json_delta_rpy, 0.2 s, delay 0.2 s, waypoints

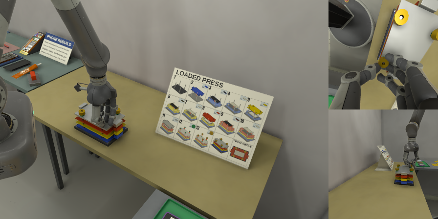R 398 222 116, 4 -3 -100, 65 76 0, 11, tips 0 -18 174, 30 13 178, 0 16 178, -30 -6 172. Base. Camera 231 -630 794, 37 72 -58, 91 -41 7

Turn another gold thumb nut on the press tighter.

{"arm": {"position": {"x": -8.7, "y": -4.8, "z": 0.0}, "rotation": {"roll": -0.1, "pitch": -0.2, "yaw": -49.3}, "grip": 0.00, "thumb": {"thumb_x": 0.0, "thumb_y": 24.1, "thumb_z": -12.4}, "index": {"index_x": 0.0, "index_y": -17.7, "index_z": -7.2}, "middle": {"middle_x": 0.0, "middle_y": -15.4, "middle_z": -5.7}, "ring": {"ring_x": 0.0, "ring_y": -0.1, "ring_z": 0.0}}, "base": {"forward": 0.1, "left": 0.0, "turn_left": 0.0}}
